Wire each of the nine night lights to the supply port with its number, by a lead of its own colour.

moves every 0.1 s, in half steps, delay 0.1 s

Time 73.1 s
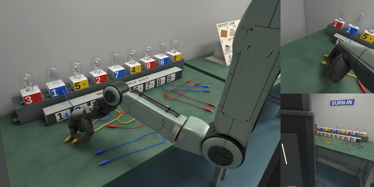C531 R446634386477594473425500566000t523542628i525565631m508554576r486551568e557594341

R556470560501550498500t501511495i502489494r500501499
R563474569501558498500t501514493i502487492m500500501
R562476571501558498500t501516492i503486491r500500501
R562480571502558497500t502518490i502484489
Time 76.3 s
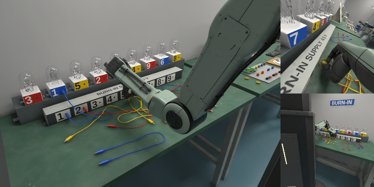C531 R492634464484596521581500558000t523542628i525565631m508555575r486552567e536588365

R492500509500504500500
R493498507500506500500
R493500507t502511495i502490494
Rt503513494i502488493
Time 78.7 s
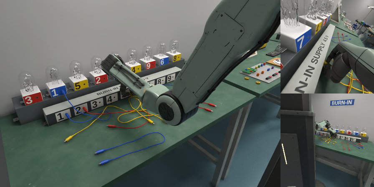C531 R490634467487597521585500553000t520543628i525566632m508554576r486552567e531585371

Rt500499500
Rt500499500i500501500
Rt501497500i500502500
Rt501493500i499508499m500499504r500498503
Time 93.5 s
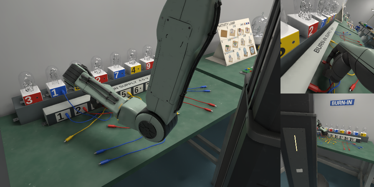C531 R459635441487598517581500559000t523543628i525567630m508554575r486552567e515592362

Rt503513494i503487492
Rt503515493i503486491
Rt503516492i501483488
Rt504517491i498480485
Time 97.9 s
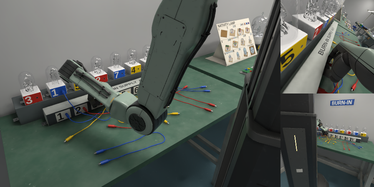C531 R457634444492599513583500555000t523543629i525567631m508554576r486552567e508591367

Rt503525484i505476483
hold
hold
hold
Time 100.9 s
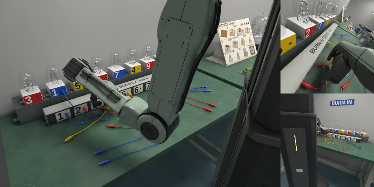C531 R461630438487598515575500566012t522534629i524579630m508552589r487549580e519593359

R499520509511466509500
R498520511510466511500
R498520511509466513500
R498522511507466512500
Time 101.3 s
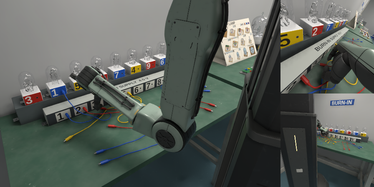C531 R461634440477596516558500581012t522534629i524579630m508552589r487549580e527594354

R499526509506472509500
R500530507506480509500
R500528504503488507500
R500524500
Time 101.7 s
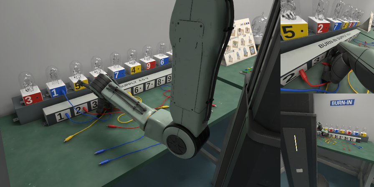C531 R460640442468594515542500591012t522534629i524579630m508552589r487549580e534594348

R500514500
hold
hold
Rt500501500i500498500
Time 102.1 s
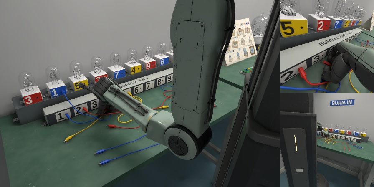C531 R460641441467593515541500591012t523535628i524578630m508552589r487549580e535593347

Rt499504500i500495500
hold
R500504500i501496500
Ri501495500
Rt500502500
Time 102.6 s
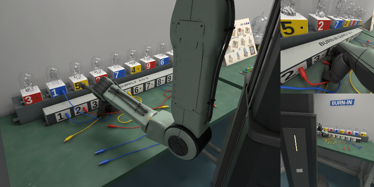C531 R460641441467593515541500591006t522537628i524573630m508552589r487549580e535593347

Rt500503500i500496500
Rt500503501i500496501
Rt499503501i500496501
Rt500499501i500499500
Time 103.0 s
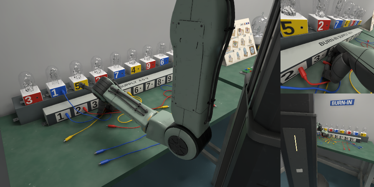C531 R460641441467593515541500591001t523540628i524568631m508552589r487549580e535593347

Rt500506497i501494496m500500498r500500498
Rt501514493i503487491m500500496r500500496
Rt502519490i504483488
Rt502519491i503482489m500500496r500500496
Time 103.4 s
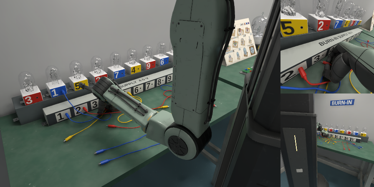C531 R460641441467593515541500591000t523542627i525566630m508552587r487549578e535593347

Rm500500496r500500497
Ri503483490m500500496r500500497
Rm500500496r500501497
R500500500t503519490m500500496r500501497
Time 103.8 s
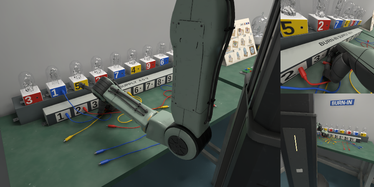C531 R460641441467593515541500591000t522542628i526565630m508552581r487549573e535593347

R500486500
R500470500t503517491i503484490m500501497r500501497
R504454493501508498500t502513494i502488493m500501497r500501497
R508446484499518497500t501509496i501492496m500501497r500501497
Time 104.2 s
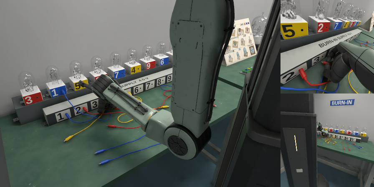C531 R460638441467593515541500591000t522542628i525565630m508553578r487550570e535593347

R517454470498532496500i502491496m500501498r500501498
R523470457496548495500t502511494i502489494m500501500
R524490456496554495500t503514493i503487492
R518506464494552494500t503516492i503486491
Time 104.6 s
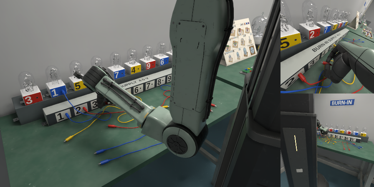C531 R464629435473594521561500579000t521542628i525566630m508554575r486551567e533594350

R498520496495538497500t503517491i503484490r500500501
R477528525497520498500t504519490i504483489
R473526535497508498500
R479518529
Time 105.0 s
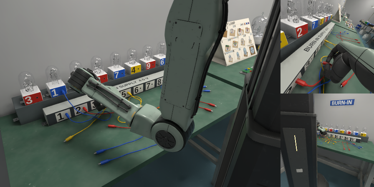C531 R463633435482595525581500558000t521542628i525565630m508554575r486551567e522594357

R490508515
R498502503t503517490i503484490
Rt503515492i503486492r500500499
Rt502511494i502490494m500500499r500501499
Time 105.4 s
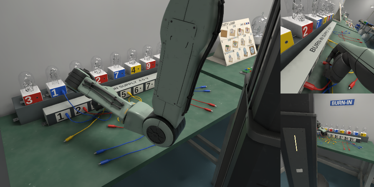C531 R461635438483595524582500558000t521542628i525565630m508554575r486552568e520593358

R500500500500502500500t502508496i501492496
R497500501503504502500
R495500504505508503500
R497500505505510503500
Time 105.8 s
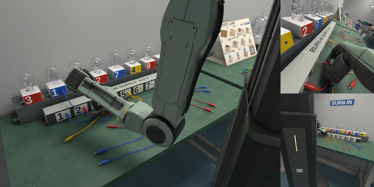C531 R461635438482595526583500556000t522542628i525565630m508554575r486552567e520593358

R496500507507508504500
R493500507507508504500
R493500507505508503500
R495500508502506501500
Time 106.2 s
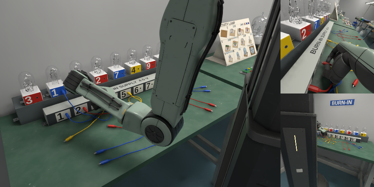C531 R459635440481593532587500550000t522541628i525565630m508554575r486552567e518593359

R495500508500504500500
R492500509500504500500
R493500507500506500500
R494498506t503511495i502490495m500500501r500499501
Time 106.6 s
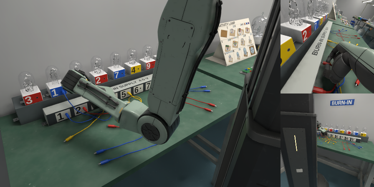C531 R458635442482593533588500547000t521542628i525565630m508554575r486552567e516593360

Rt503513494i502489493
Rt504515493i503487492
Rt504517492i503485491
Rt504521488i504481487
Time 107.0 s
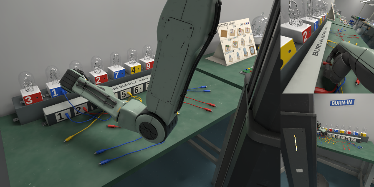C531 R458635442483593533589500545000t521542628i525565630m508554575r486551567e515593361

Rt505523487i505480486
Rt505524486i505478485
R494500506
R491500511500502500500
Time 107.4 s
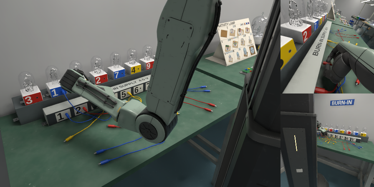C531 R458635442483593533589500546000t521542628i525565630m508554575r486551567e515593361

R490500512498502499500
R487500516
R486500517498502499500
R489498514
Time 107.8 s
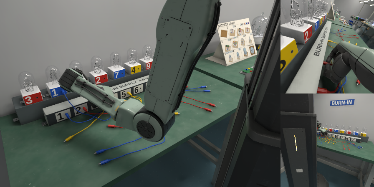C531 R457635443484593533590500545000t520543628i525566630m508554575r486551567e513592362

R487496513
R485494512
hold
hold
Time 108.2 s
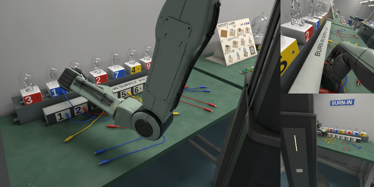C531 R457635443485593532590499543000t519543628i525566631m508554575r486551567e512592363

R494498506
R499500502500500500500t506518490i504482489
Rt501506497i501494497
Rt499500500i500500501
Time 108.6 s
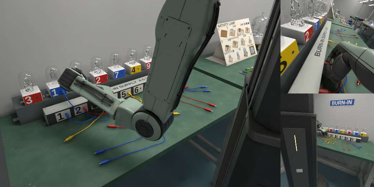C531 R457635443485593533590500543000t519543628i525566631m508554575r486551567e513592363

Rt500499500i500501500
hold
R497502501t501499499i500501499
Rt501497499i500503499
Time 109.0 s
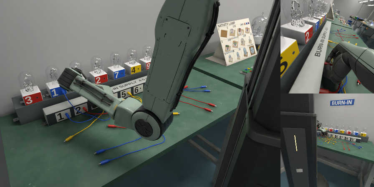C531 R457635444485593533590500543000t518542628i525568631m508554575r486551567e512592363

Rt502493501i499508500m500499504r500499503
Rt502492501i498512499m500498508r500497507
Rt502495501i499507500m500498509r500497508
Rt502499500m500499508r500499507
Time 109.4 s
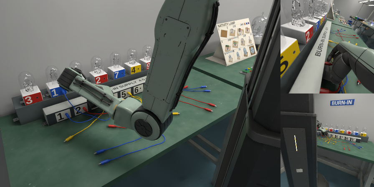C531 R457635444485593532590500543011t520535629i524576630m508553580r487550571e512592363

Rm500500506r500500505
R501498498t501501500i500499500
R505490492r500500502
R511480486
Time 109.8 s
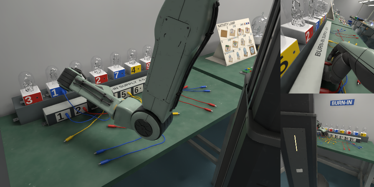C531 R457635444485593532590500543012t522534629i523579630m508552589r487548579e512592363

R517476478
R521478471
R520482472
R517488478
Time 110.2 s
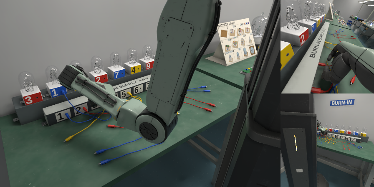C531 R460630439485593532590500544012t522534629i523578630m508552589r487548580e516593360

R509494489
hold
R500500500
hold
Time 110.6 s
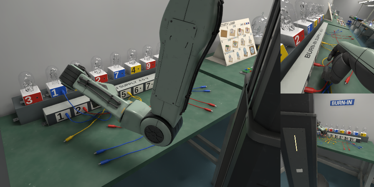C531 R463628436485593532590500543012t522534629i523578630m508552589r487548580e519593358

R502498501500502500500
R519496507499508502500
R541494514500514504500
R568492524497522508500
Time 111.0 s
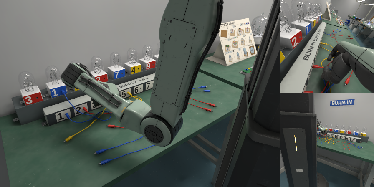C531 R467627437485593533592501538012t522534629i523578630m508552589r487548580e520593358

R591488532496530509500i500501500
R605488537496536509500
R610488540499538509500t500499500
R613490542500540507500
